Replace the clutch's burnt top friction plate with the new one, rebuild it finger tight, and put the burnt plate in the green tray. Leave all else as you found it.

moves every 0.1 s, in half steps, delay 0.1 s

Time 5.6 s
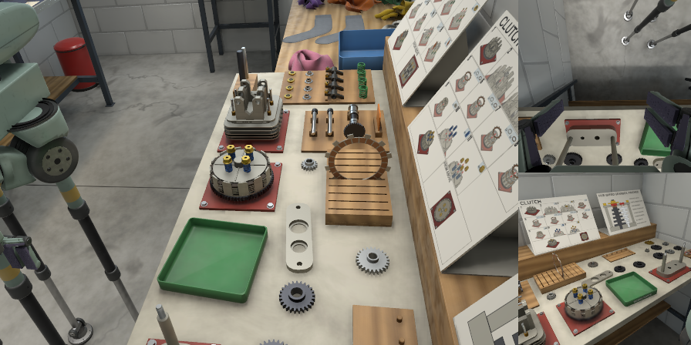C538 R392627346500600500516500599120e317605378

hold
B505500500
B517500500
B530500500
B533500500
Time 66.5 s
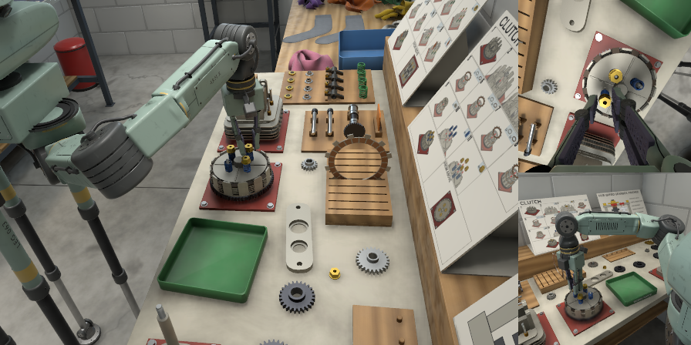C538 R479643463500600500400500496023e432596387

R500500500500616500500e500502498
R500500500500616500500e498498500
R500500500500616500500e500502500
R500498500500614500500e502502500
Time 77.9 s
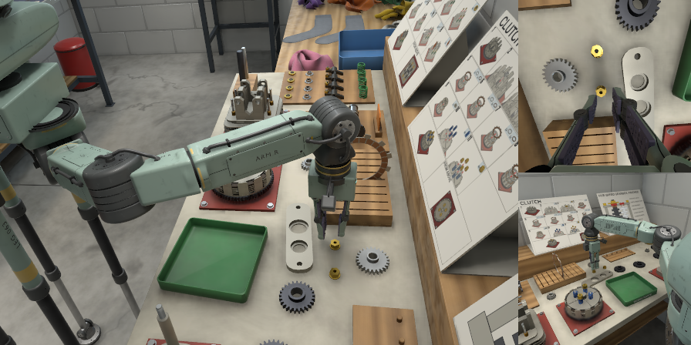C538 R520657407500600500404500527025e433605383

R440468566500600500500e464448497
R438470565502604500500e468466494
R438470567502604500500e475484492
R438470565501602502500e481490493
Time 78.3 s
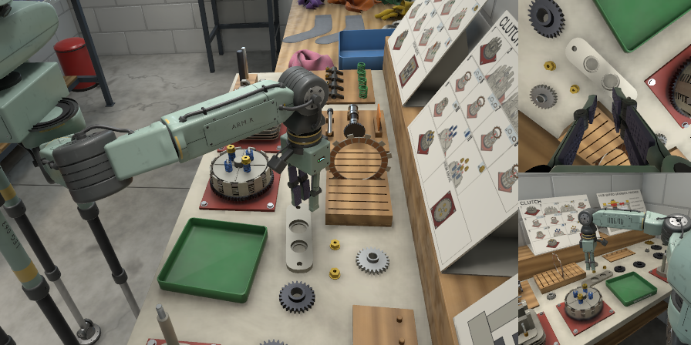C538 R508649420501600499444501583025e426594382

R438468565501602502500e487494495
R438470565502602500500e488488499
R441470564502602500500e489486501
R441468564502600500500e497490503
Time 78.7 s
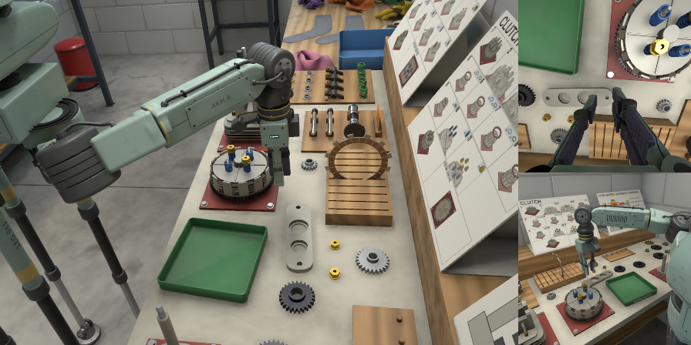C538 R495643434501600499516500599025e422592381

R440470566501602502500e501492504
R438470567501602502500e500484510
R449488555502584500500e507502504
R469522534502554500500e523540491
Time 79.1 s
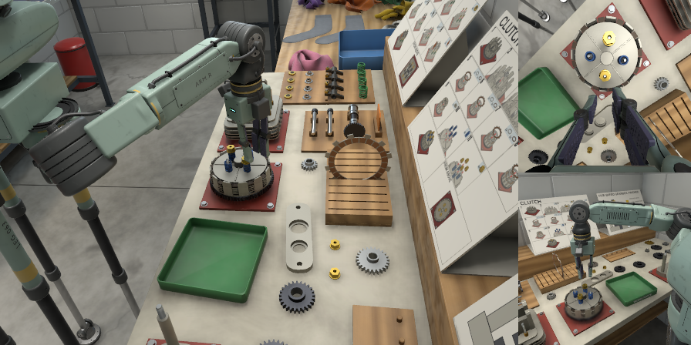C538 R482636448500600499579500561025e421589382

R486544515501528502500e526554486
R497544505e517538490
R500526502
R500510500
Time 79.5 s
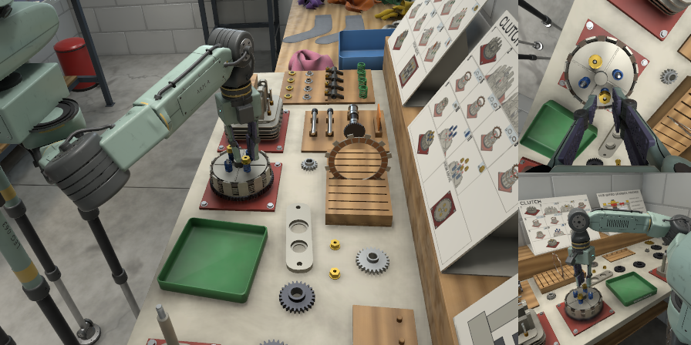C538 R477643452500600500592500539025e425596380

hold
hold
hold
R500500500500500500475
hold
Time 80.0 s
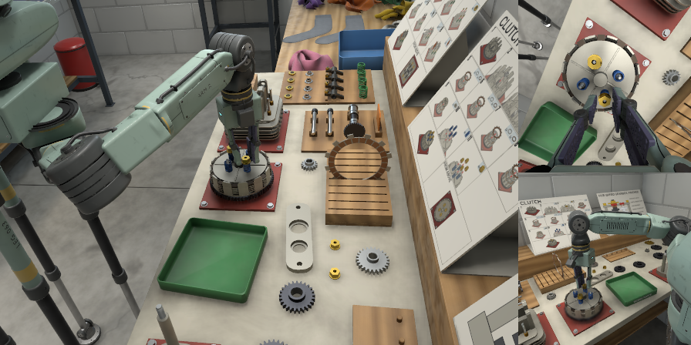C538 R477644452500600500592500539025e425597380

hold
hold
hold
hold
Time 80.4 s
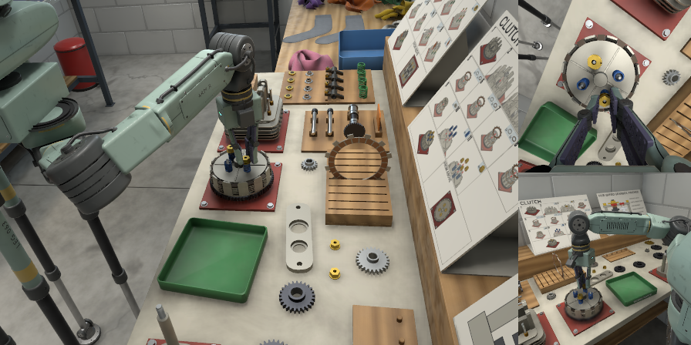C538 R477644452500600500592500539017e425597380

hold
hold
R500500500500476500500
R500500500500430500500
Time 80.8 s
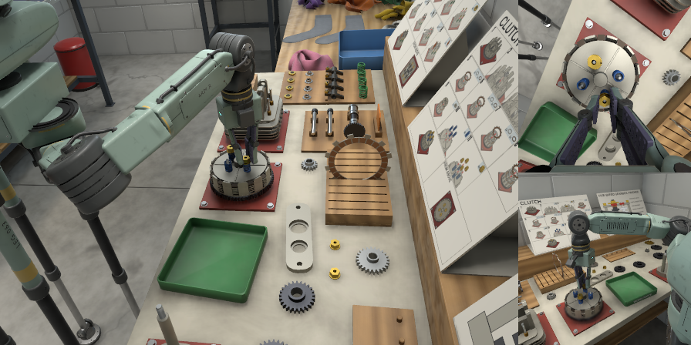C538 R477644452500600500589500545016e425598380

R500500500500396500500e520544495
R500500500500386500500e515532498
R500500500500388500500e505514497
R500500500500386500500e498498500
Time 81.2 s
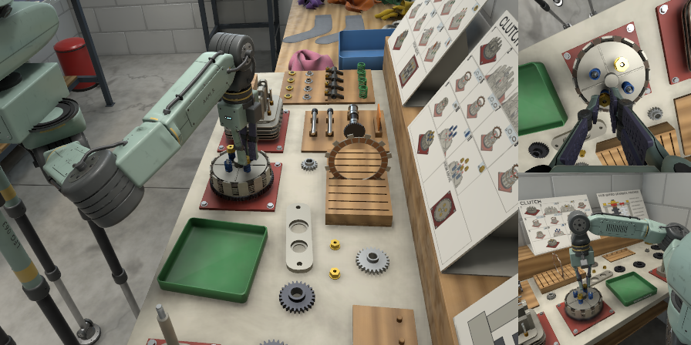C538 R477644452500600500540500591016e428604380

R500500500500386500500e500500500
R500500500500384500500e500500500
R500500500500384500500e500504498
R500500498500384500500e496496499
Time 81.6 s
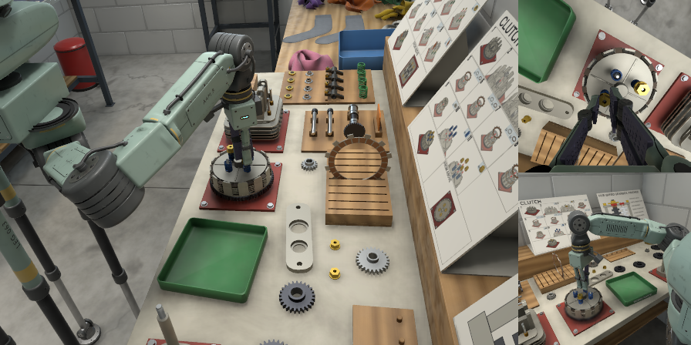C538 R477644452500600500458500591016e428604379

R500500498500386500500e502508499
R500500498500386500500e500500500
R500500498500386500500e500500500
R500500498500386500500e496494499
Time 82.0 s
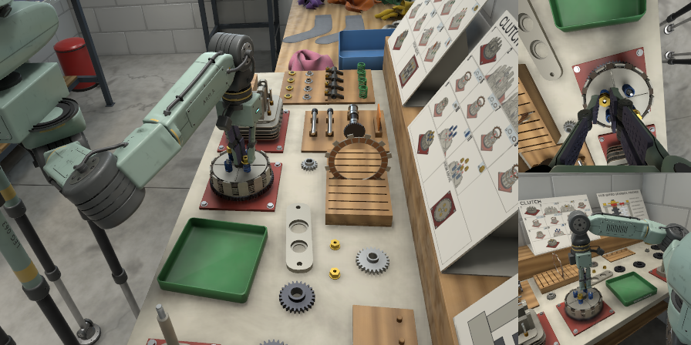C538 R477644452500600500404500528016e429605379

R500500498500388500500e500502500
R500500498500388500500e500500500
R500500498500384500500e498496500
R500500498500386500500e500498500
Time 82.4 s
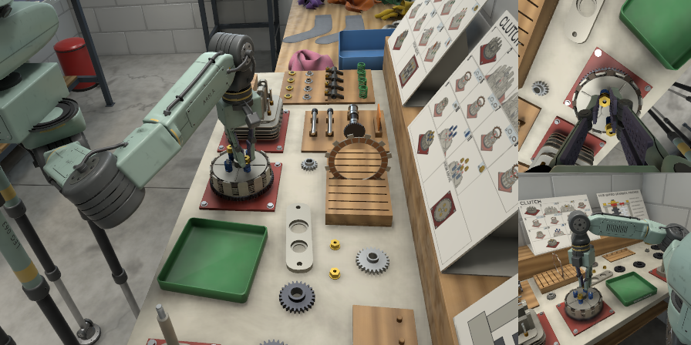C538 R477644452500600500415500447016e429605379

R500500498500386500500e500500500
R500500498500384500500e502504500
R500500498500384500500e496496499
R502500499500386500500e502504500
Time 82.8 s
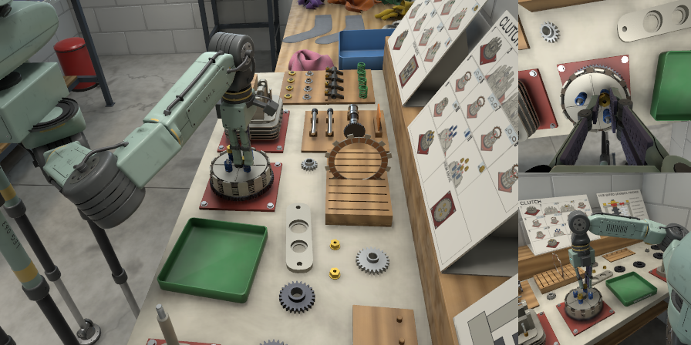C538 R477644452500600500484500401016e429605379

R502500499500388500500e508516500
R502500499500384500500e504510499
R500500500500410500500e500504498
R500500500500456500500
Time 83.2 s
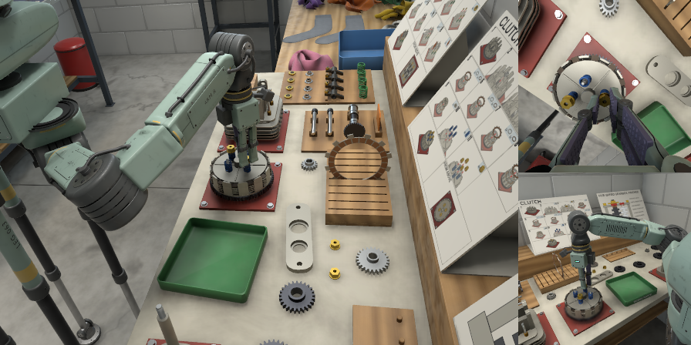C538 R477644452500600500561500421016e429606380

hold
hold
R500500500500548500510e490480500
R500500500500596500507
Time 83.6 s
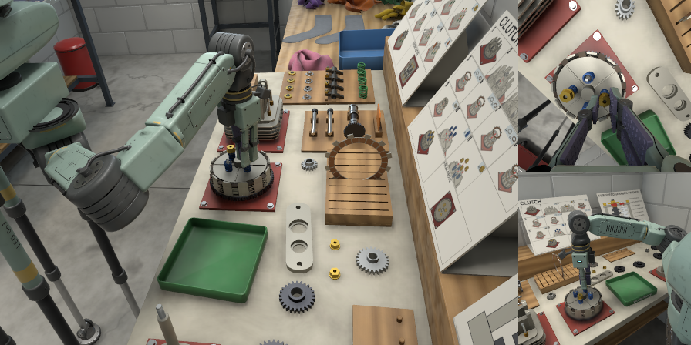C538 R477644452500600500566500425016e430606379

R500500500500616500500e474450504
R502500500500620498500
R500498500500620498500e485474502
R500498500500620500500e494490500
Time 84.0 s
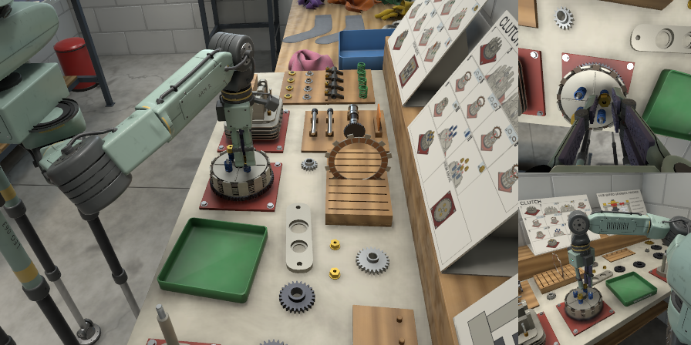C538 R477644452500600500488500401023e425597380

R500500500500620500500e498496500
R500500500500616500500e500500500
R500500500500618500500e500500500
R500500500500620500500e502506499
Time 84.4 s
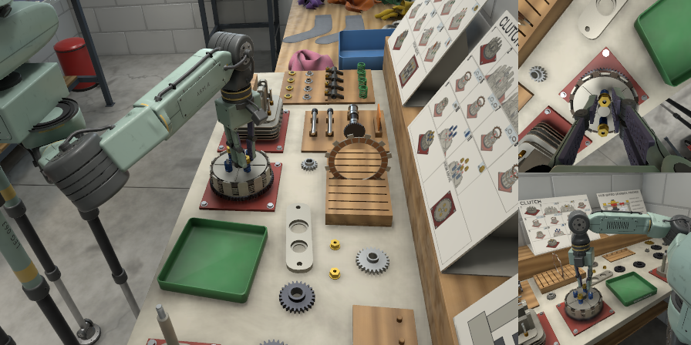C538 R477644452500600500416500446023e424596380

R500500500500616500500e500504498
R500500500500616500500e498496500
R500500500500618500500e500500500
R500500500500618500500
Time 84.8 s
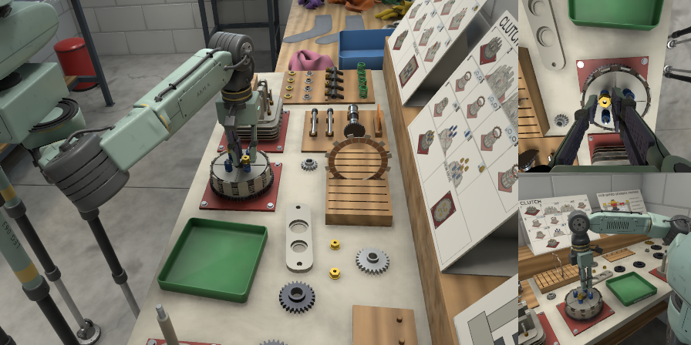C538 R477643452500600500405500530023e424596380

R500500500500616500500e500500500
R500500500500620500500e505510497
R502502500500620500500e500502498
R500500500500620500500e502502500
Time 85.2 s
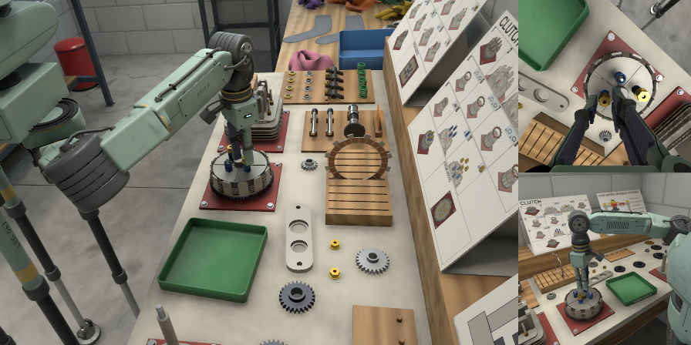C538 R477644452500600500472500596023e424596380

R500498500500620500500e496496499
R500500500500618500500e498498500
R500500498500620500500e502506499
R500500500500616500500e500500500
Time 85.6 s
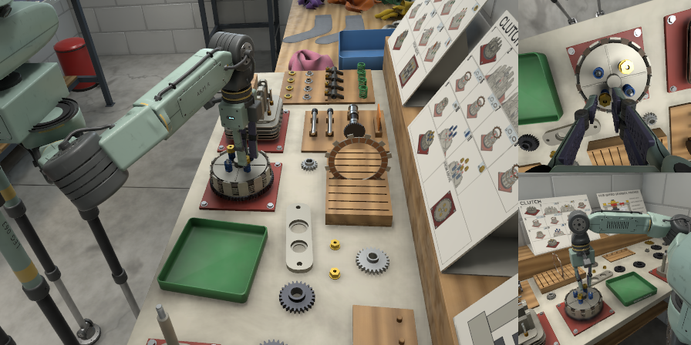C538 R477644452500600500547500588023e424595380

R500500500500618500500e502502500
R500500500500610500477
R500500500500570500500
R500500500500526500500
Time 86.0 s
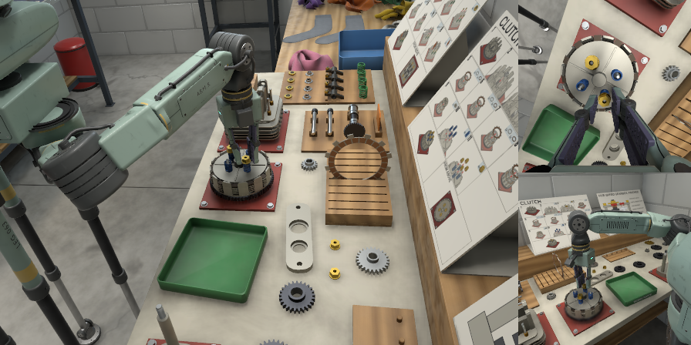C538 R477644452500600500596500527021e424595380

hold
R500500500500500500500
hold
hold
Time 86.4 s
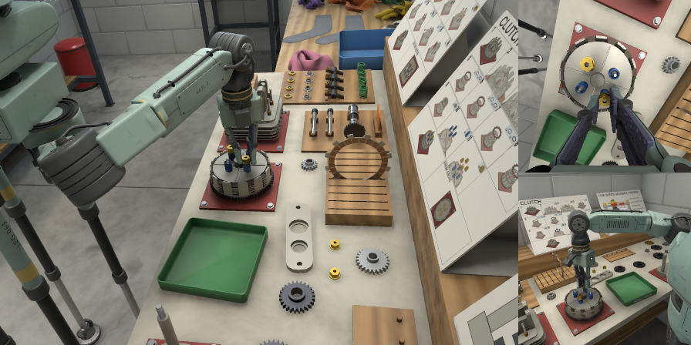C538 R477644452500600500598500522016e423594381

hold
R500500500500492500500
R500500500500450500500
R500500500500406500500
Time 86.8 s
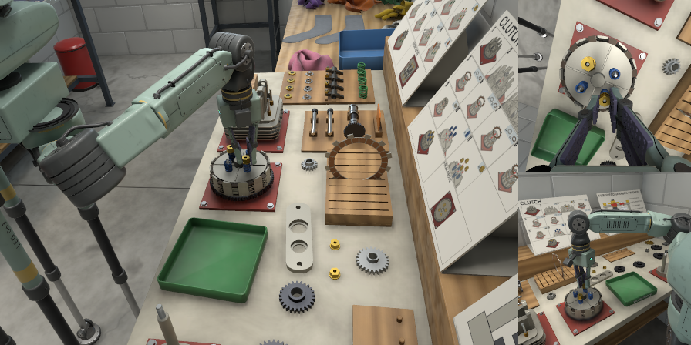C538 R477644452500600500596500528016e424594381

R500500500500384500500e526552494
R500500500500382500500
R500500500500380500500e509518498
R500500500500382500500e500500500
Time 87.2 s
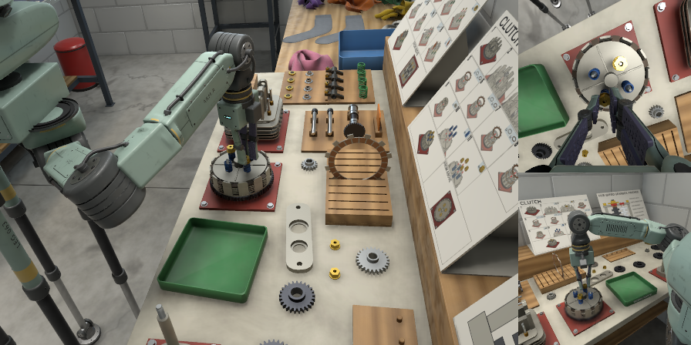C538 R478644452500600500542500591016e429605380

R498500500500382500500e496496499
R498500500500382500500e496496499
R498500500500382500500e500502500
R499500498500382500500e496496499
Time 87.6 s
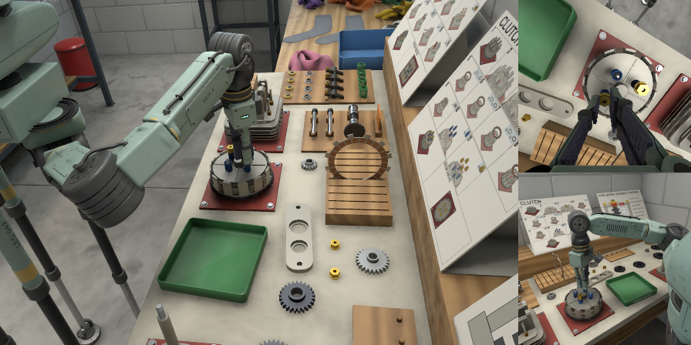C538 R477644452500600500448500585016e429605379

R499500498500380502500e500500500
R499500498500382502500e500498500
R500500498500382500500e498498500
R500500498500380500500e498498500
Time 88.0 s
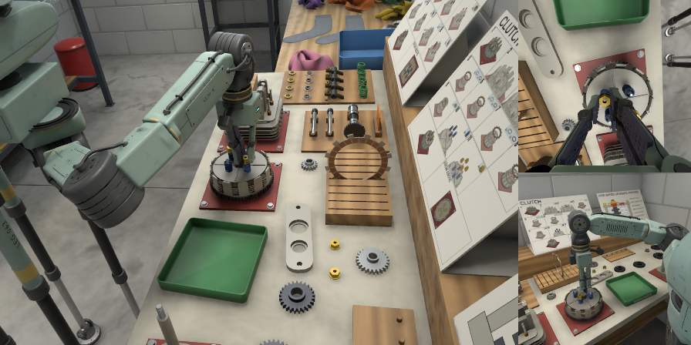C538 R477644453500600500401500513016e428604379

R500500498500382500500e502504500
R500500498500382500500e502504500
R500500498500380500500e498496500
R500500498500382500500e502502500
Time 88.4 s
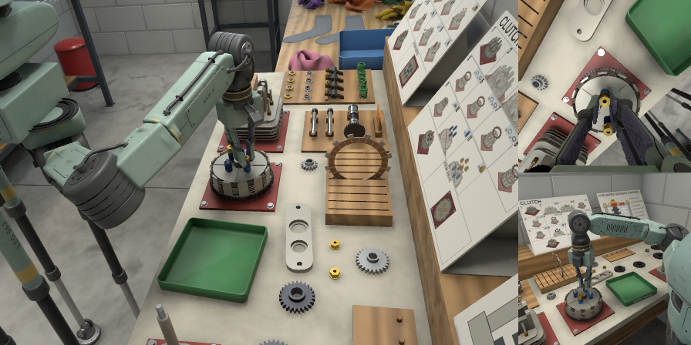C538 R477644452500600500420500440016e429605379

R500500498500380500500e498496500
R502500499500380500500e500500500
R502500499500382500500e498498500
R502500499500380498500e506516500
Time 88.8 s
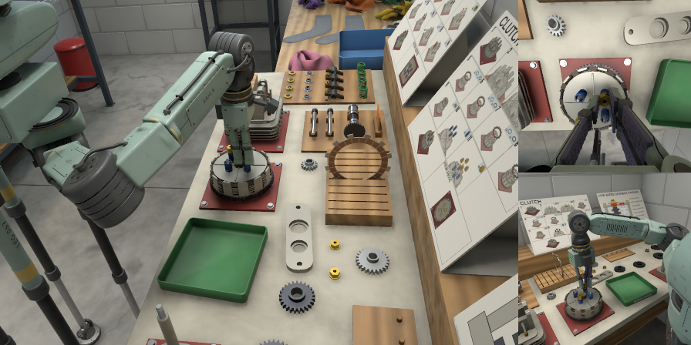C538 R477643452499600500507500400016e429604380

R502500499500382498500e504512499
R502500499500386500500e504510499
R502500500500430500500
hold
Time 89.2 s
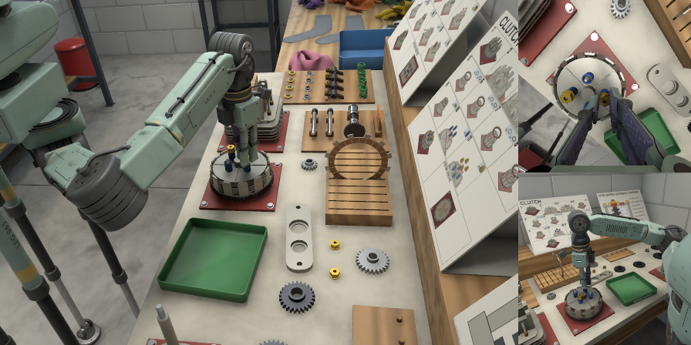C538 R477643452500600500570500429016e430606379

hold
hold
R502500500500548500510e488476499
R502500500500596500507
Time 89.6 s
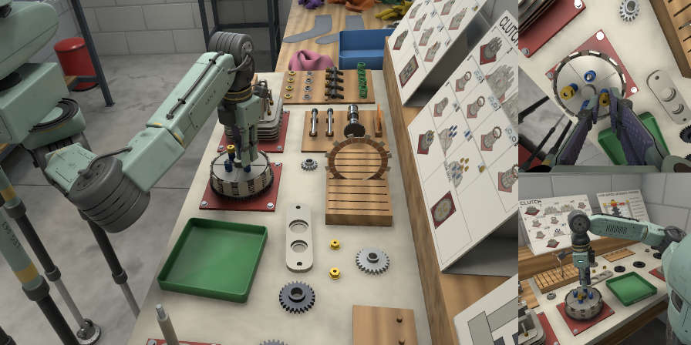C538 R477643452499600500565500424018e429605380

R500500500500618500500e475450502
R500500500500620500500e472446505
R500498500500620500500e483468504
R500500500500620498500
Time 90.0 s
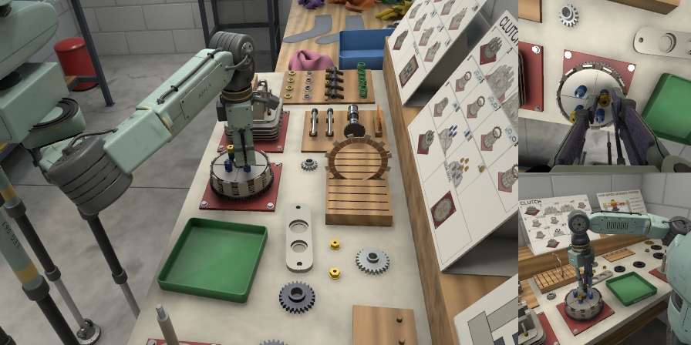C538 R477643452500600500483500401023e425596380

R500500500500618500500e500500500
R500500500500616500500e507512498
R502500500500620500500e502504499
R500500500500620500500e500502500
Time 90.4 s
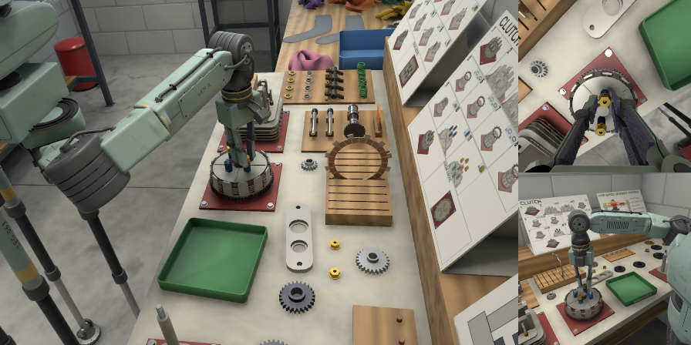C538 R478643452500600500420500441023e425596380

R498500500500616500500e498496501
R500500500500618500500e500500500
R500500500500616500500e500498500
R500500500500618500500e500498500
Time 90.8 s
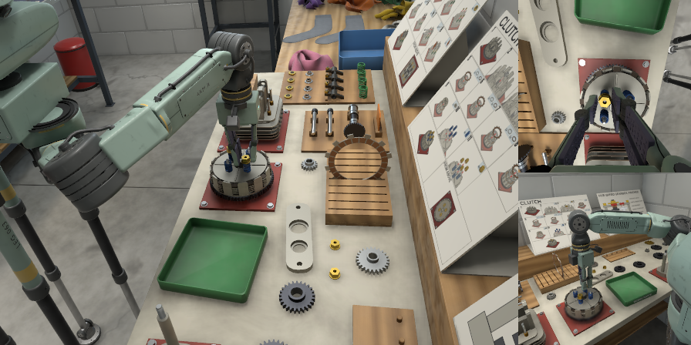C538 R477643452500600500403500523023e424596380

R500500500500618500500e502506499
R500500500500616500500e502502500
R500500500500616500500e498498500
R500500500500618500500e500500500
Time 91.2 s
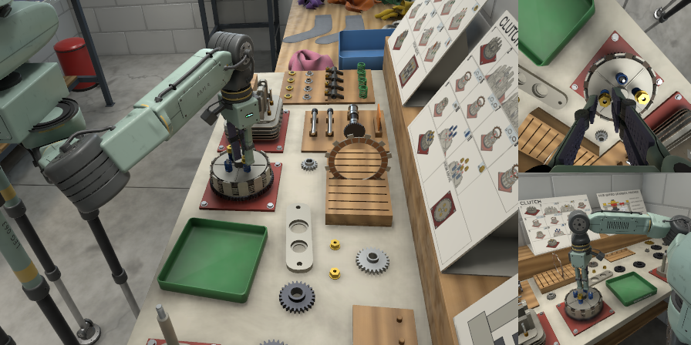C538 R477643452500600500465500594023e424596380

R500500500500616500500e498496501
R500500500500618500500e500500500
R500500500500618500500e502506499
R500500500502618500500e500502498
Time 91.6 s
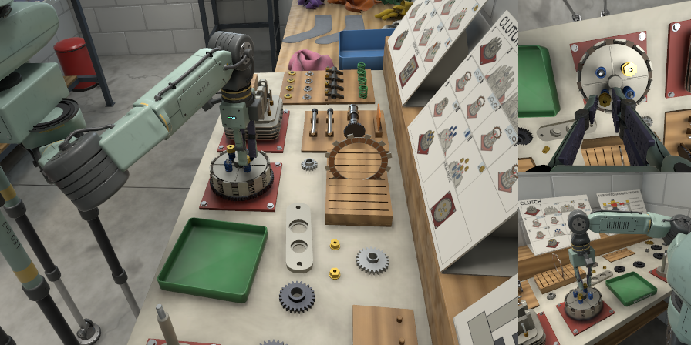C538 R477643452500600500538500592023e424596380

R500500500500620500500e500502498
R500500500500610500477e498496501
R500500500500570500500
R500500498500526500500
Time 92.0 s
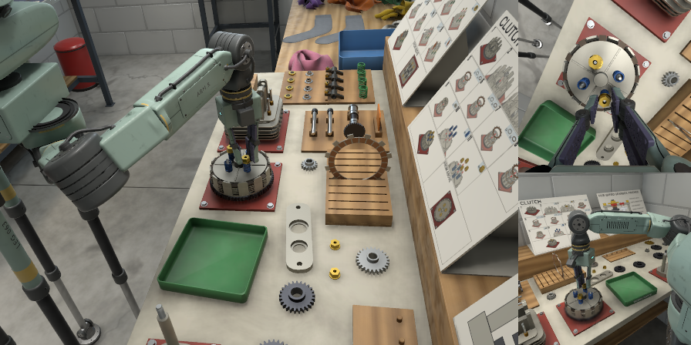C538 R477644452500600500594500535019e424596380

hold
R500500500
hold
R500500500500492500500
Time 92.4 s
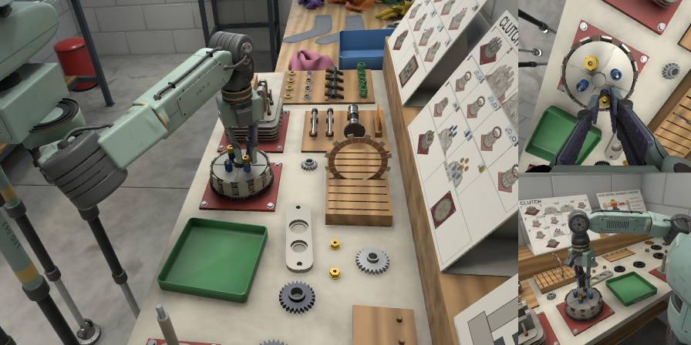C538 R477643452500600500595500531016e424595381

R500500500500452500500
R500500500500408500500
R500500500500386500500e524548494
R500500500500382500500e517536496
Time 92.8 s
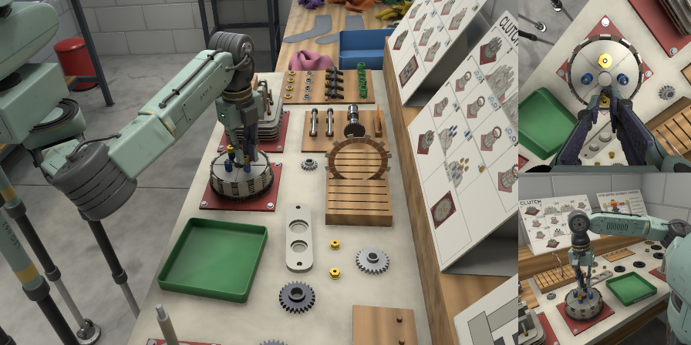C538 R477643452500600500572500570016e426600380

R500500500500384500500e506514500
R500500500500382500500e498498500
R500500500500382500500e500500500
R498500500500384500500e496496499
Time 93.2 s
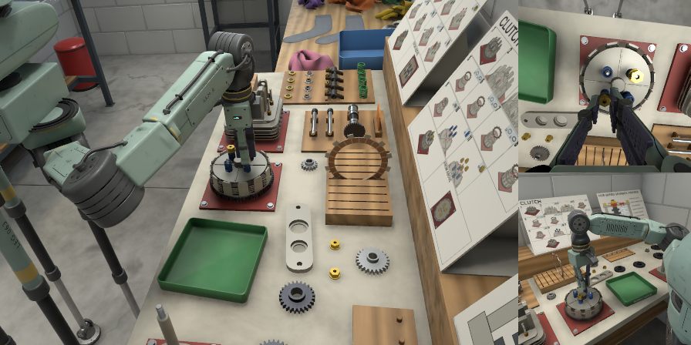C538 R477643452500600500483500599016e429604379

R498500500500380500500e500500500
R499500498500384500500e498498500
R500500498500380500500e504506501
R500500498500380500500e500500500
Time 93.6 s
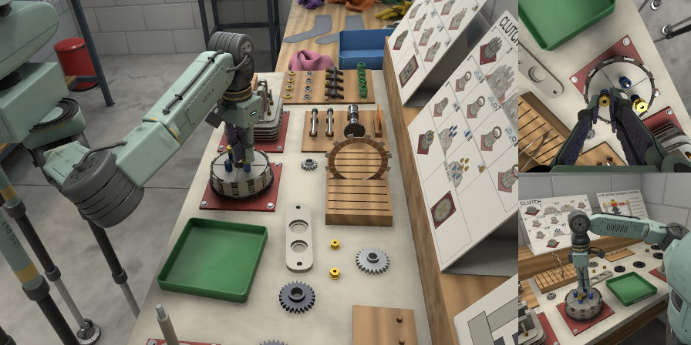C538 R477643452500600500420500560016e428604379

R500500498500382500500e500496502
R500500498500384500500e500500500
R500500498500382500500e498494501
R500500498500384500500e500500500
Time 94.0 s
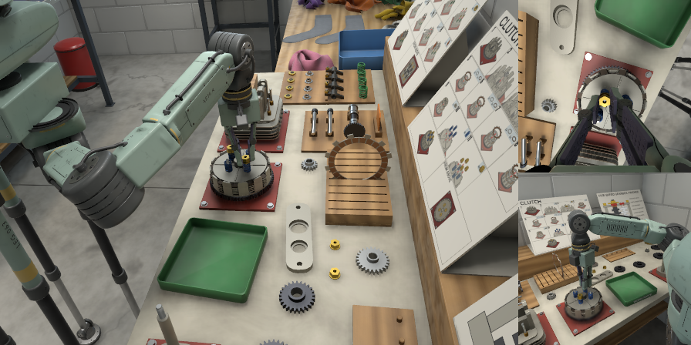C538 R477643452500600500406500466016e428604379

R500500498498382500500e498496500
R500500498500382500500e504506501
R500500498500384500500e500502500
R500500498500382500500e500502500
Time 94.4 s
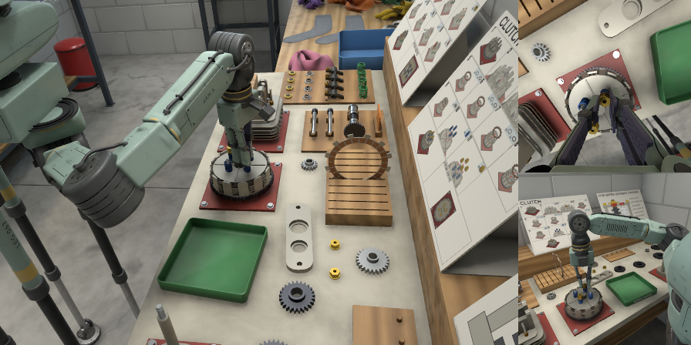C538 R477643452500600500465500406016e429604380

R502500499500382500500e499500498
R502500499500382500500e508514500
R502500499500382498500e504510499
R502500499500390498500e502508499
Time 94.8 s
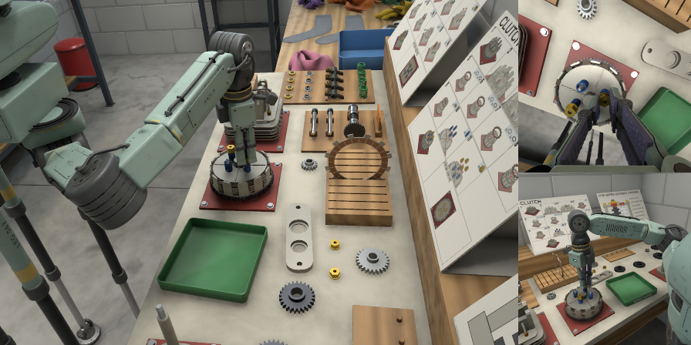C538 R477643452499600500540500408016e429605380

R502500500500430500500
hold
hold
hold
